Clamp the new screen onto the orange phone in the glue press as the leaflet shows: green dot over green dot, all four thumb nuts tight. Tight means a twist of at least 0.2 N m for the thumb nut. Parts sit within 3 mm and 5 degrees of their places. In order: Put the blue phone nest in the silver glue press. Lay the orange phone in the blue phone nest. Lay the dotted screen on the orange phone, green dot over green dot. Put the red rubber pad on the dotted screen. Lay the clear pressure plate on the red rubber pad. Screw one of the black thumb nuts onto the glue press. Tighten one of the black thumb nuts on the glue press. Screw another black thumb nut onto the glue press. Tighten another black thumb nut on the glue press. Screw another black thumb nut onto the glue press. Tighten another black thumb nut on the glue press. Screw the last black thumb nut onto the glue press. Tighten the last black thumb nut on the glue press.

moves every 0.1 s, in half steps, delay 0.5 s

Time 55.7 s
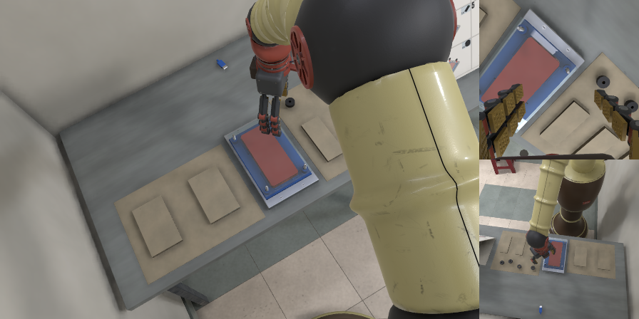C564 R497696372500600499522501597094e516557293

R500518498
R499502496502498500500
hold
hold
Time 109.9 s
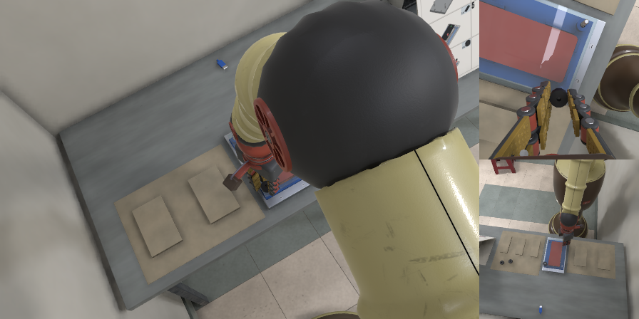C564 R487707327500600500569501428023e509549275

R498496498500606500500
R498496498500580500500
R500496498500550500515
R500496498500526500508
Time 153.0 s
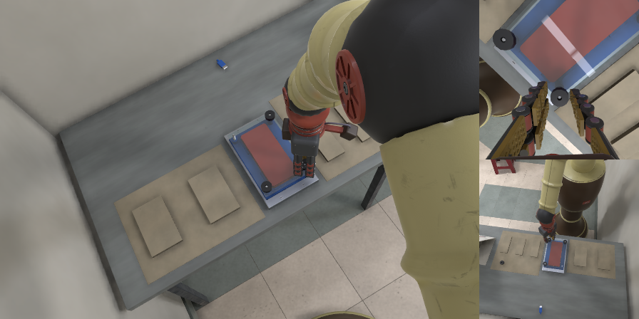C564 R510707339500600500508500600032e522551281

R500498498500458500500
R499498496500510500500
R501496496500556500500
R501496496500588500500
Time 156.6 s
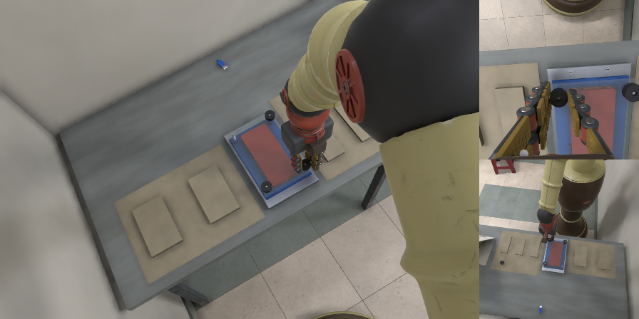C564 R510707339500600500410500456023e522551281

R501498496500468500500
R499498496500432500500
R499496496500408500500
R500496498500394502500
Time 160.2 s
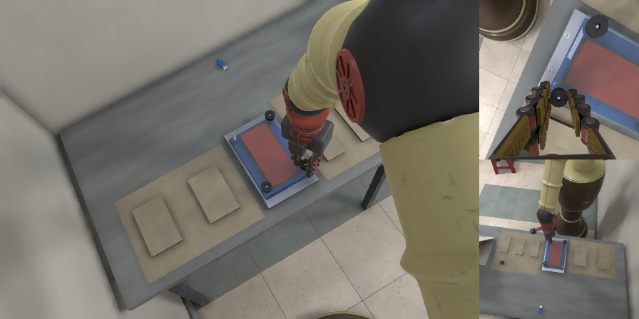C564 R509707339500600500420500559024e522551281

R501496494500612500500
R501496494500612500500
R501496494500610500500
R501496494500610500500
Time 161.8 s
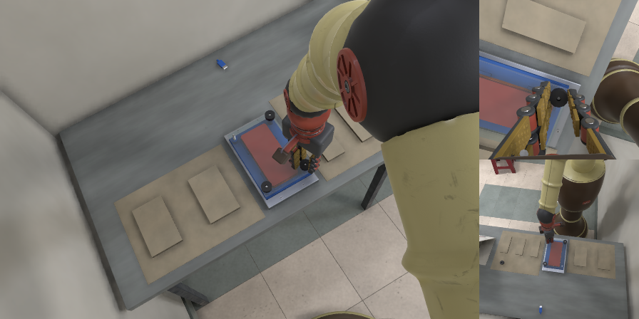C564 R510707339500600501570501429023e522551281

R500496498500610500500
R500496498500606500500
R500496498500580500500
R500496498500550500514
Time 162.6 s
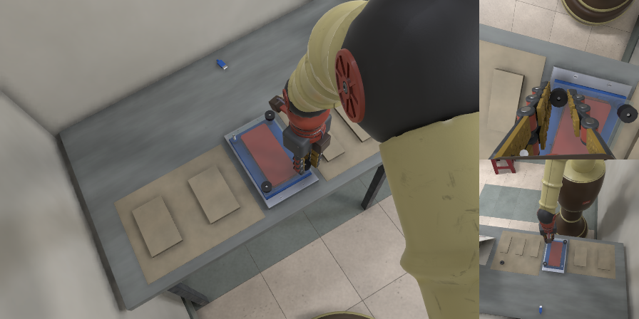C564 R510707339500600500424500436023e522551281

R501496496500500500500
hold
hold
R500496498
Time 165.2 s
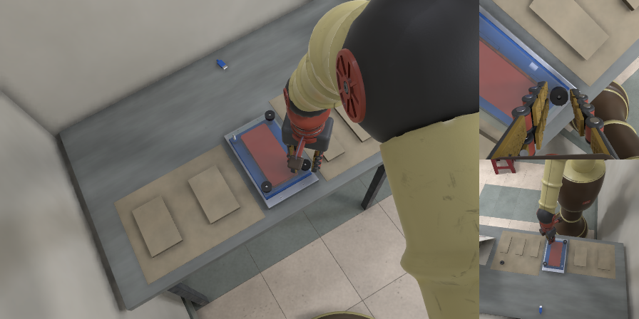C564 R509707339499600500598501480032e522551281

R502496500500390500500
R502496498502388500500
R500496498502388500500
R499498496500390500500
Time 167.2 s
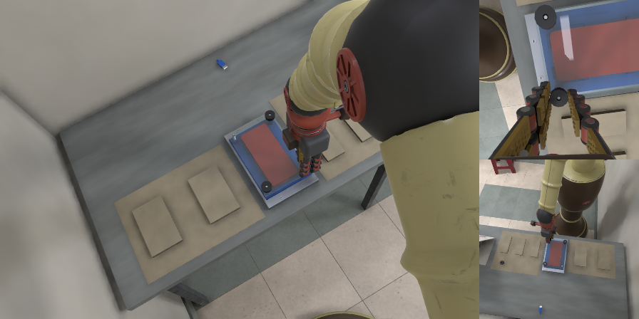C564 R510707339500600500472500596024e522551281

R499496494500612500500
R499496494498612498500
R499496494498612500500
R499496494500612500500
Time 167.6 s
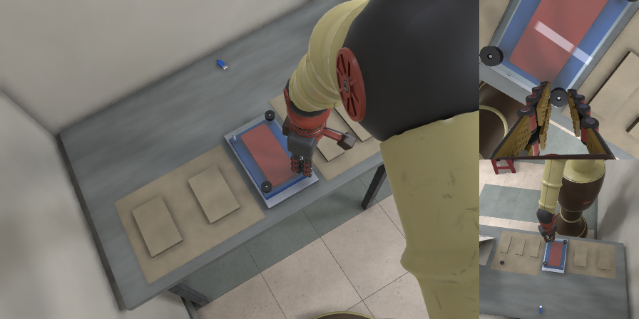C564 R510707339500600501552500585024e522551281

R499496494500612500500
R499496494500612500500
R499496496500612500500
R497496496500612500500
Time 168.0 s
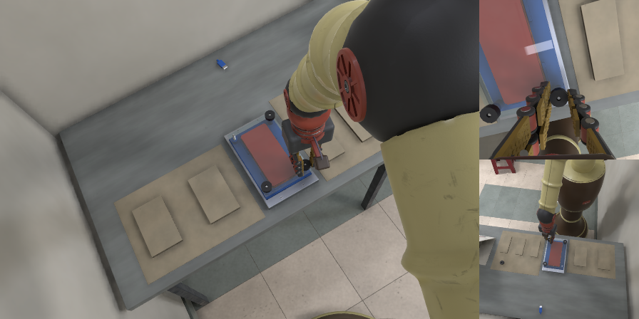C564 R510707339500600501598500518024e522551281

R497496496500612500500
R497496496500612500500
R499496496498608500500
R500496498498582500500
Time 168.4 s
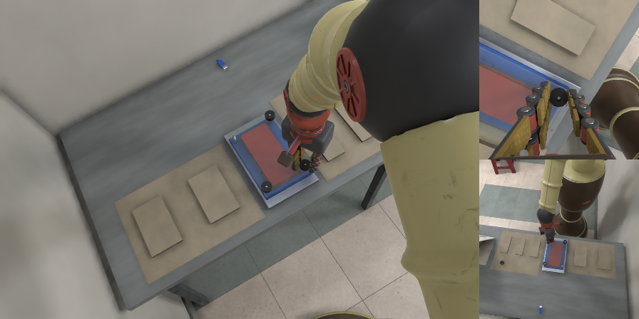C564 R510707339500600501580501439024e522551281

R501494496500552500500
R501494496502526500500
hold
hold
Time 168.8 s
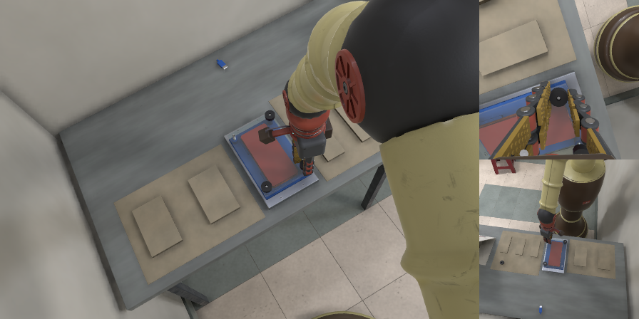C564 R509707339500600501509501400024e522551281

R501494496500524500500
R501494496500552500500
R501494496500580500500
R501494496500596500500
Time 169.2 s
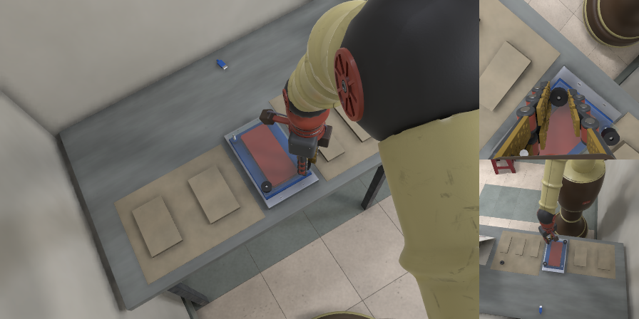C564 R509708339500600501467500406024e522551281

R500494498500580500500
R499494496498556500500
R501494496500530500500
hold
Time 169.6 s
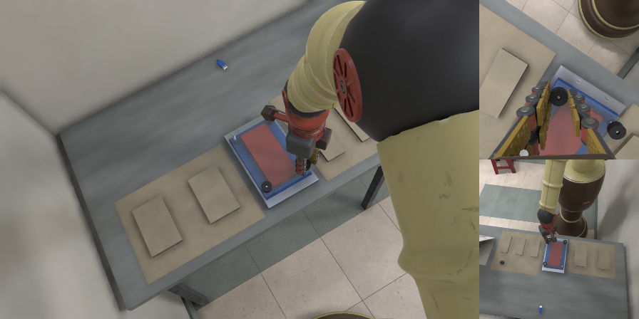C564 R509708339500600501450501413024e522551281

hold
R500494498500500500514
R500494498500500500512
hold
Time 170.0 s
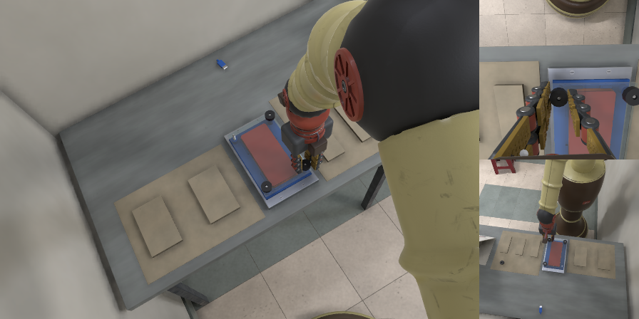C564 R510708339500600500412500453024e522551281

hold
hold
hold
hold
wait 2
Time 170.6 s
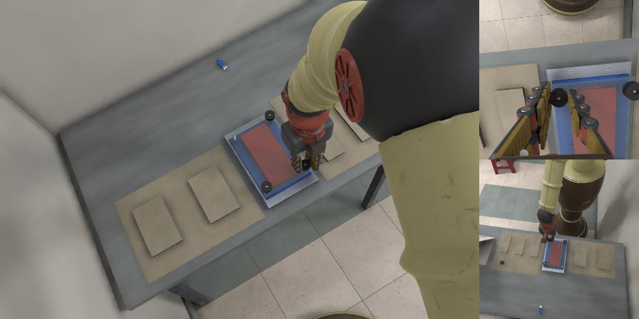C564 R509708339500600500410500457023e522551281

hold
R502476498500496500500
R507458505500488500505
R521462534500468500500
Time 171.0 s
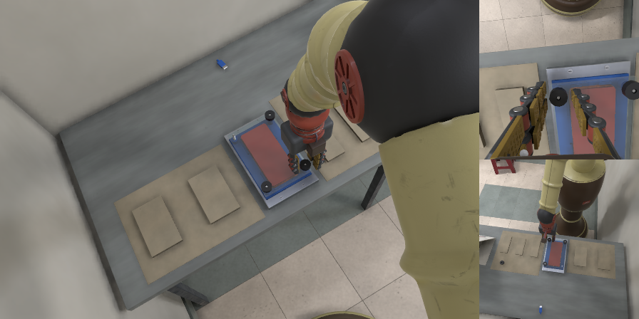C564 R509707339500600500410500457036e522551281

R536480562500446500500
R545492583498428500500
R548498587500416500505
R545498581500410502500
R542496575502408500497
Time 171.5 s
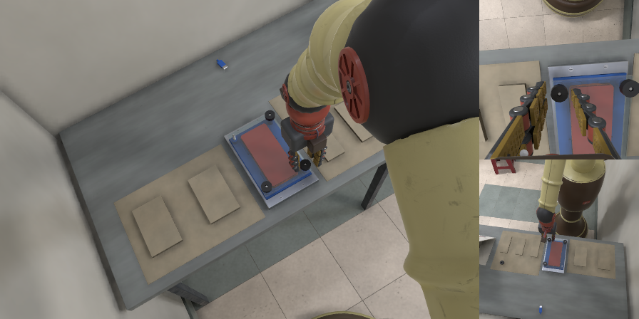C564 R510703340500600500412500453036e522549280

R542496571502406500500
R540498571502406500500
R540500571502406502500
R540498573502406502500
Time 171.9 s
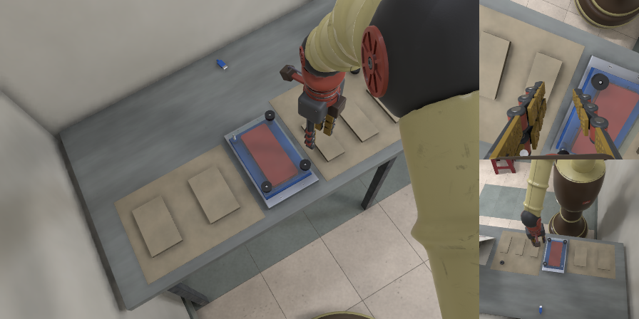C564 R519701357500600500445500417041e527554287

R542498573502406500500
R542498575502406500500
R545498579502408500500
R547496583504412501500
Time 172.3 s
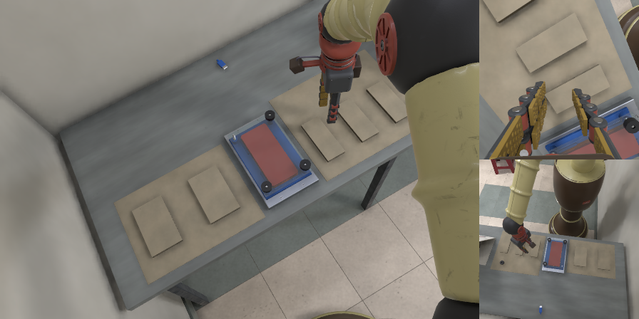C564 R528701373500600499511499401038e532561296

R544498577502424502500
R541498569502440500500
R529498553504458499500
R519496534504474499500
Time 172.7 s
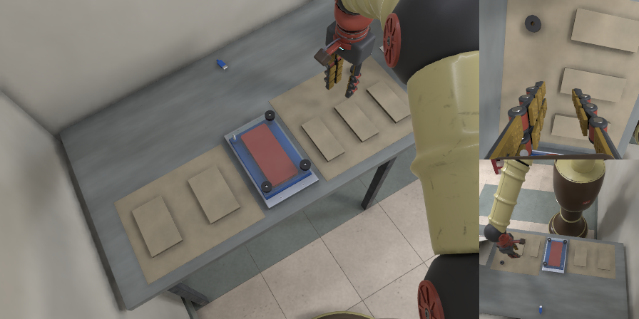C564 R536702390500600499573500432038e537572304

R510496515
hold
hold
hold
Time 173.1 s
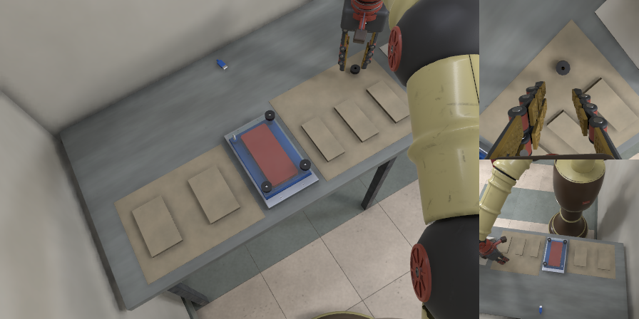C564 R546702407499600499598500482038e542587313

R501518496
R501540494500504500500
R501556494
R499552496500504500500
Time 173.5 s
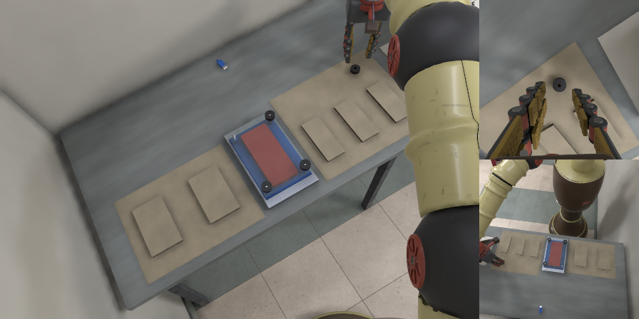C564 R549702412500600500600500493038e543592315

R499540496
R499524496502502500500
hold
R501498494
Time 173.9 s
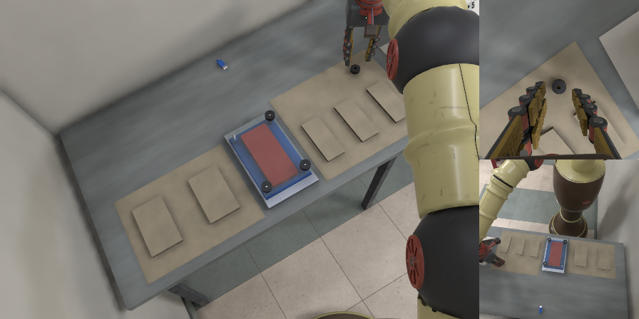C564 R549707412500600500600500492038e543595315

hold
R501496496500500500479
R500496498
R500496498
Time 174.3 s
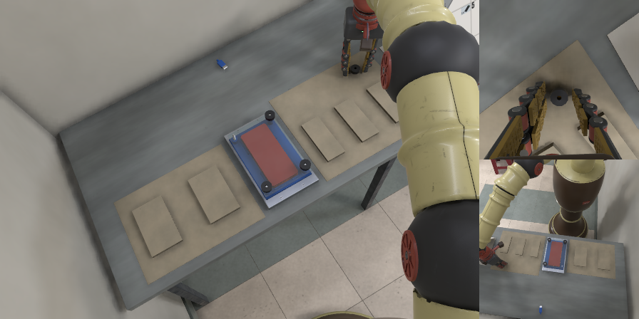C564 R549717412500600500599500490038e543601317

hold
hold
hold
hold
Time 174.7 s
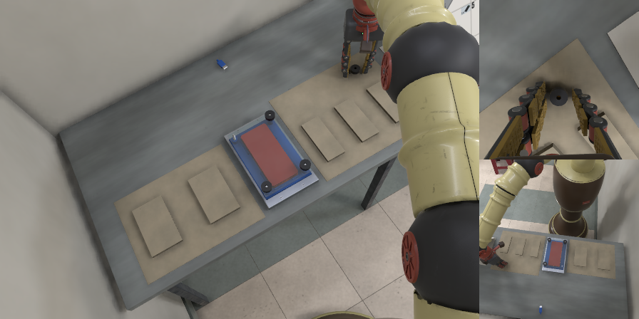C564 R549717412500600500599500490038e543601317

hold
hold
hold
R499496496500500500490
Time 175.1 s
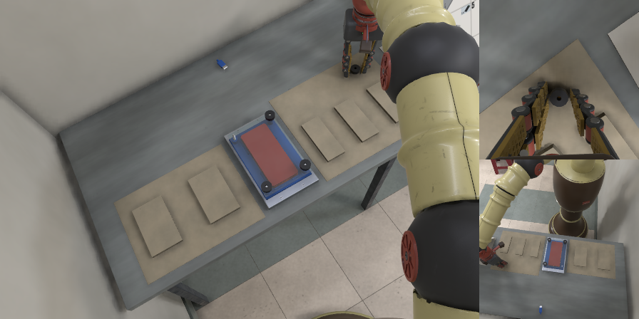C564 R549717412500600500599500490028e543601317

hold
hold
hold
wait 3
R501480496502498500500
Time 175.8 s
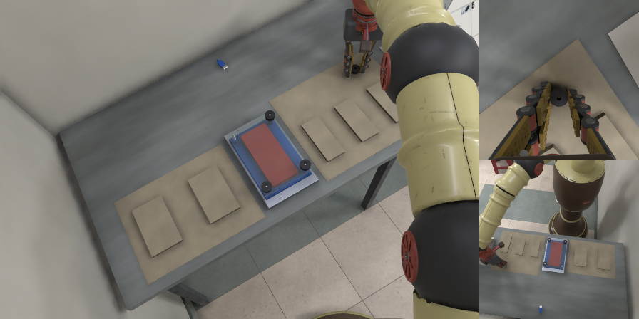C564 R549717412500600500599500490024e543601317

R501464496502494500500
R502444498500474500500
R499436494498454500500
R489438491500444500500
R480448484500446500500
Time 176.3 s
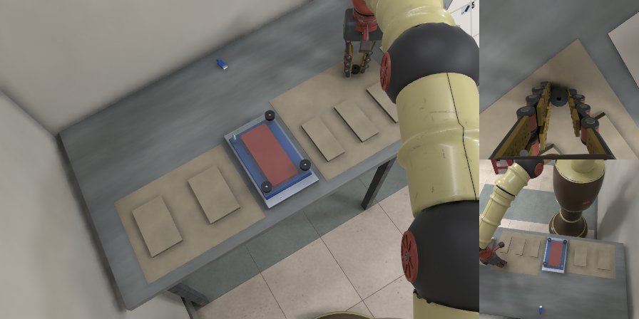C564 R549717412500600500599500490024e543601317

R475468481498458500500
R475484481498474500500
hold
R495496495
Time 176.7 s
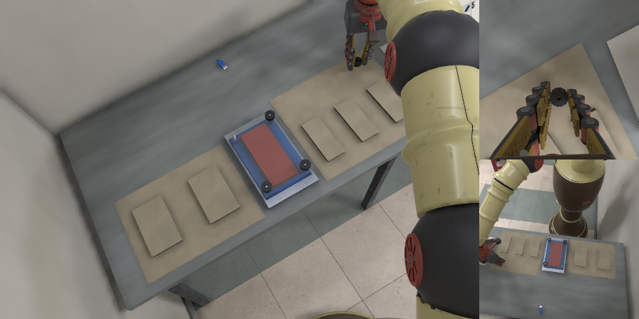C564 R549707412500600500600500509024e543594315

R501496496500500502500
R501496496
hold
hold
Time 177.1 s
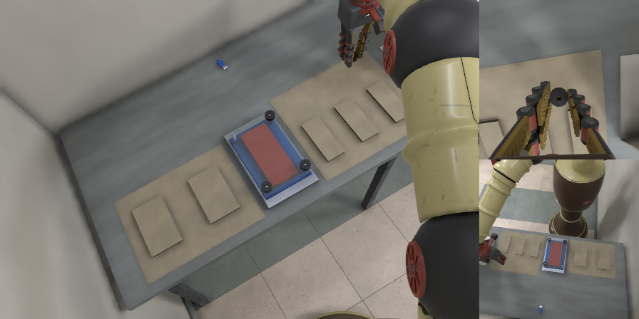C564 R544701409500600500592500539024e541587313

hold
R482496484502488500500
R460496471502472500500
R436494458500448500500
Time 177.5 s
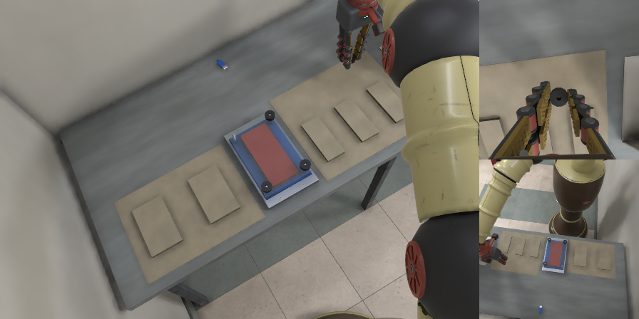C564 R543701408499600500592501540024e541586313

R421494448500428500500
R414494445500414500500
R418496446498406500500
R423496450498404500500
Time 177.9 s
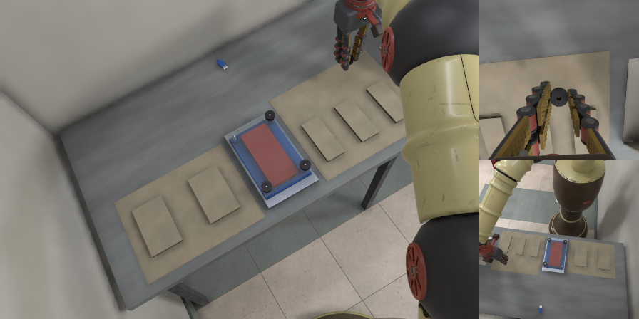C564 R541701407499600501589500546024e540585312

R427498451498402502500
R429496453500402502500
R429494453500402502500
R429494453500402500500
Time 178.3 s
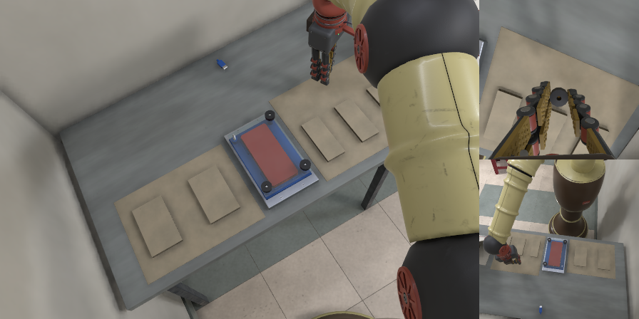C564 R524701396500600501551499586024e531576307

R429496453500402500500
R427496453498402502500
R425496449498402502500
R421496448500402502500
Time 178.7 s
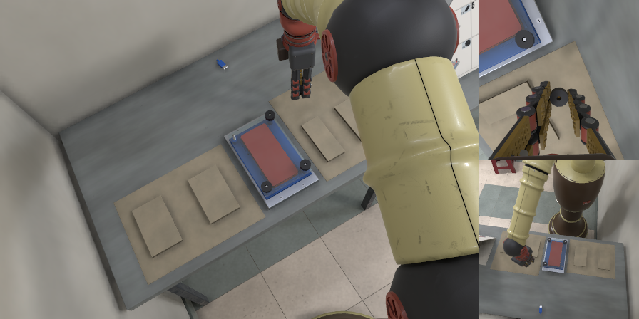C564 R508701387500600501480499598024e523570302

R416496446500406500500
R420496446500418500500
R429498451498436502500
R447502465498458502500
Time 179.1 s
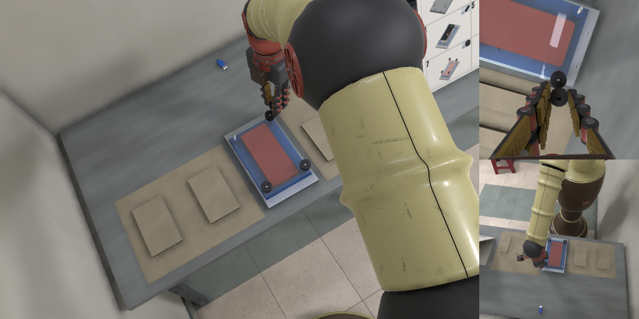C564 R492701377500600500419500559024e514566297

R467502476500476502500
R484500488500490502500
hold
R500494498500500500500
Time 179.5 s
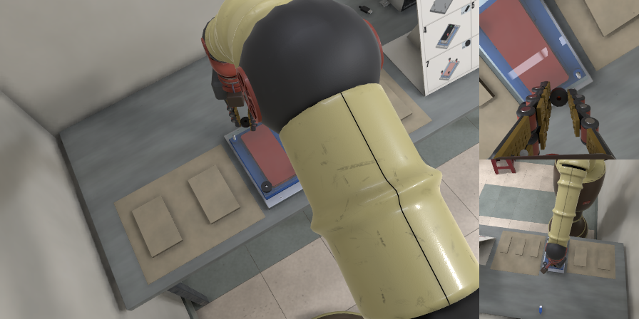C564 R474701366501600501400501498024e505563292

hold
hold
R501500496
R502504498
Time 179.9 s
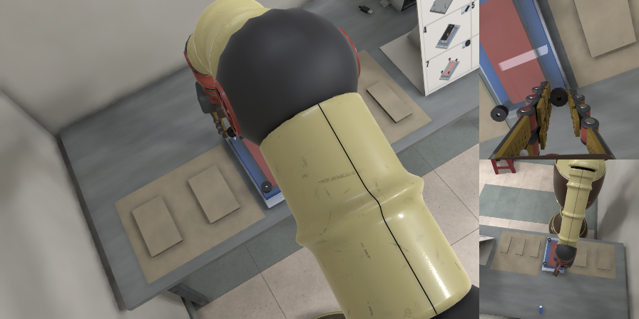C564 R467702362500600500402500482024e501563289

R502508498
R502510498
R501512496
R501512496500506500500
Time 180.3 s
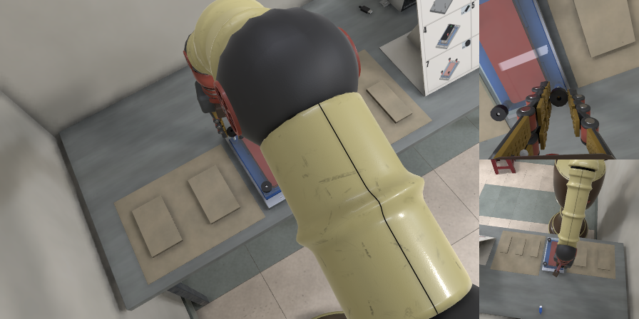C564 R467702362500600500402500482024e500563289

R499508496500532500500
R501502496500562500500
R501500496500588500500
R501500496500604500500
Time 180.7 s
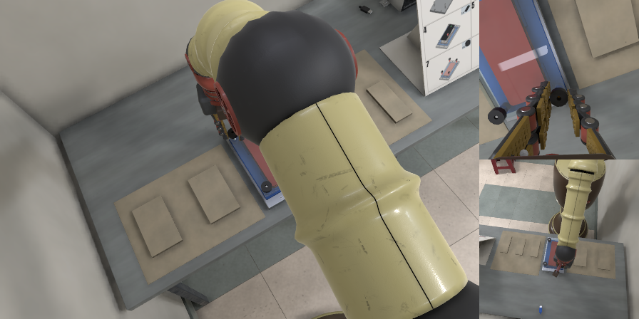C564 R467705362500600500402500482024e500564290

R501500496500610498500
R501500496500612498500
R501500494500612500500
R501500494500612500500
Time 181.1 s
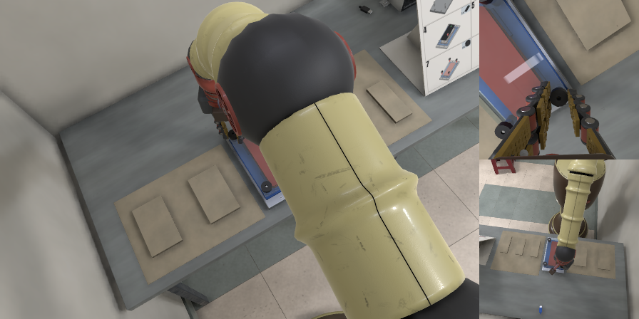C564 R467706362500600500401500514024e500566291

R501500494500612500500
R501500494500612500500
R501500494500612500500
R501500494500612500500
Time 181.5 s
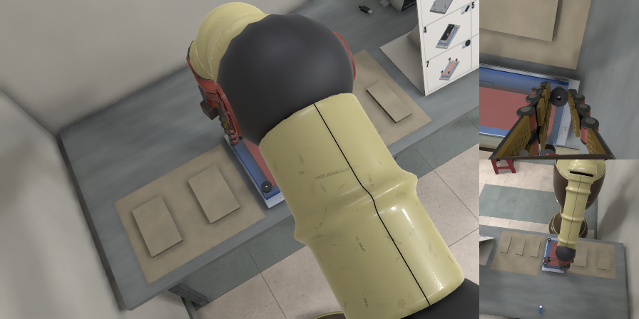C564 R467706362500600501442499581024e500566291

R501500494500612500500
R501500494500612500500
R499500494500612500500
R499500494500612500500
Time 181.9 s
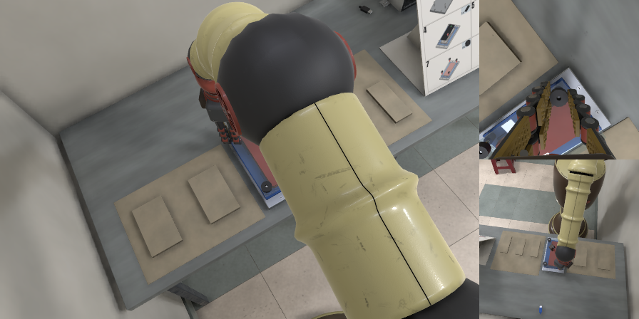C564 R468706362500600501521499598024e500566291

R499500494500612500500
R499500494500612500500
R499498494500612500500
R499498494500612500500
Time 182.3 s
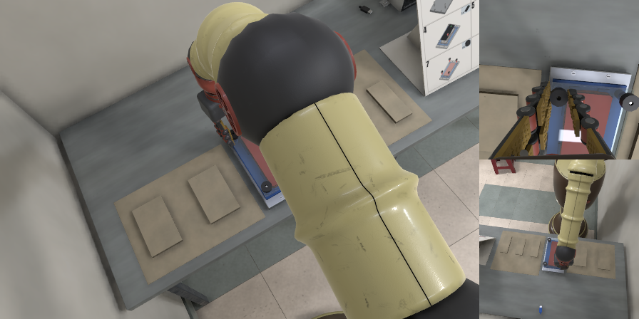C564 R468706362500600501586500551024e500566291

R499498494500612500500
R499498494500612500500
R497498494500612500500
R497498496500612500500
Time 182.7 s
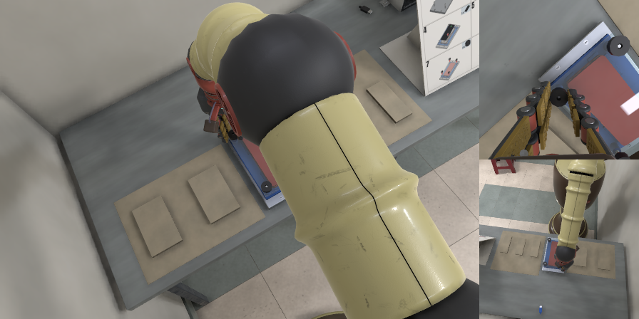C564 R468706362500600501596500471024e500566291

R497498496500610500500
R499498496500610500500
R499498496500612500500
R499498496500608500500
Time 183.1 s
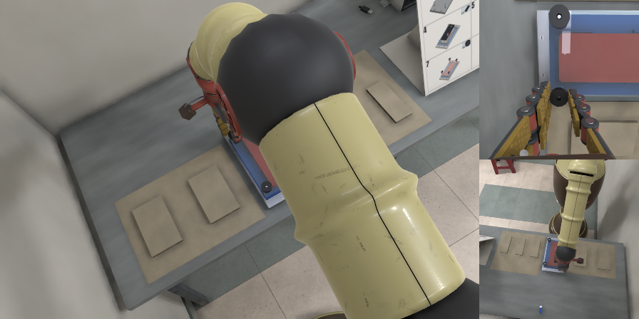C564 R468706362500600501543501410024e500566291

R499498496500580500500
R499498496500550500500
R499498496500524500500
hold
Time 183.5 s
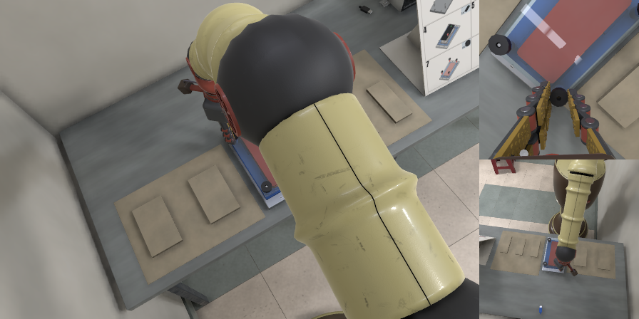C564 R467706362500600500463500407024e500566291

hold
R499498496500504500514
R499498496500500500508
R499498496500470500500
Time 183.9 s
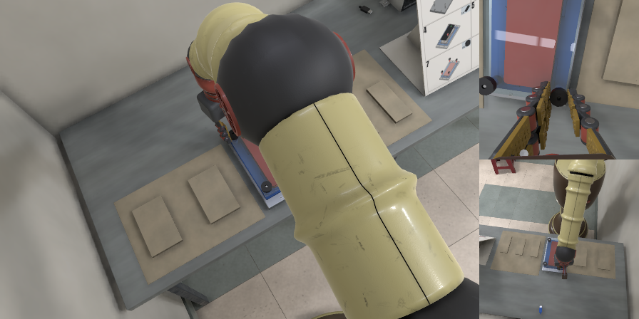C564 R467706362500600500422500437024e500566291

R499498496500434500500
R499498496500406500500
R499498496500392502500
R499496496500388502500
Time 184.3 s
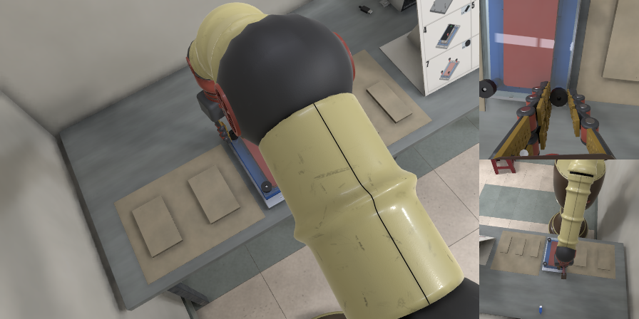C564 R467706362500600500421500439024e500566291

R501494496500388500500
R501494496500388500500
R501496496500388500500
R502498498500390500500
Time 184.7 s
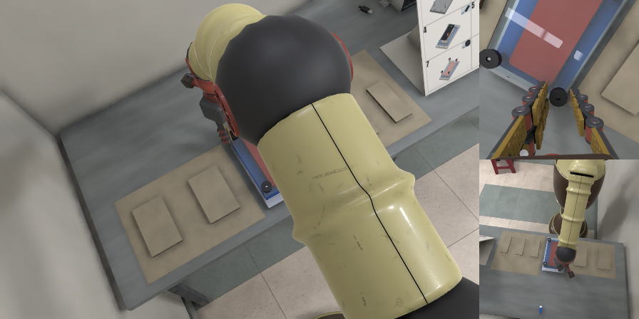C564 R467707362500600500462500407032e500566291

R502496498500390500500
R501496496500388500500
R501496496500388500500
R501496496500388500500
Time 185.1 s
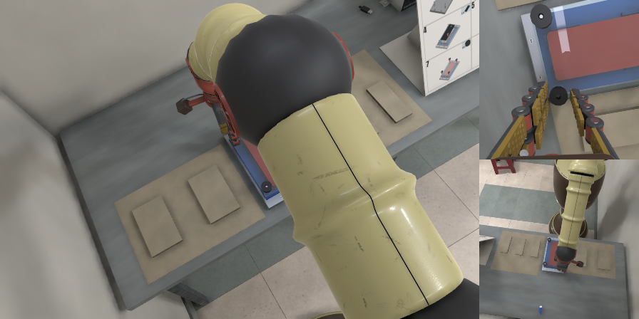C564 R467706362500600501544501410032e500566291

R502496498500388500500
R502496498500388500500
R502496498500388500500
R500496498500388500500
